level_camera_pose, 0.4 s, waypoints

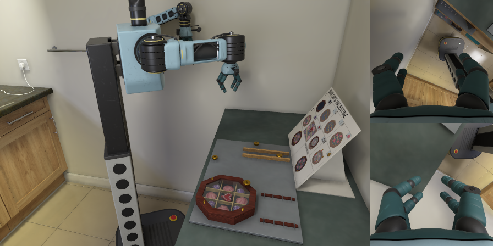R 201 431 1250, -2 100 8, -97 0 -24, 37, tips 19 -27 131, 19 26 131, -19 26 131, -19 -26 131. L -6 287 1476, 0 100 0, 25 0 -97, 106, tips 19 61 131, 19 -61 131, -19 -61 131, -19 61 131. Base. Camera 662, -2 44 90, 100 4 0
R550608563498600508403500476037t500500500i500500500m500500500r500500500 L498572619500600500525500403106t500500500i500500500m500500500r500500500 B500500500

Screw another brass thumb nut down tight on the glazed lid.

R545606550495600507417500444036m500499500r500500501 L499572619500600500525500403106
